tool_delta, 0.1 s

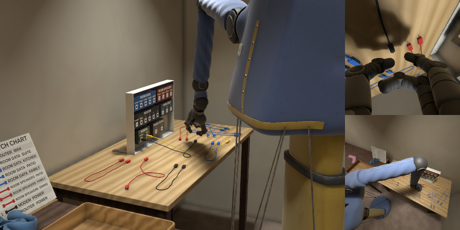R 126 675 2428, -10 78 62, -80 -44 42, 0, tips 0 -29 171, 15 13 178, -15 -25 119. Base. Camera 1573, 0 23 97, 100 0 0

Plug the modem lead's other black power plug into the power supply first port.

R502490525504497505501t500500499i500500500m500500500 B500500500
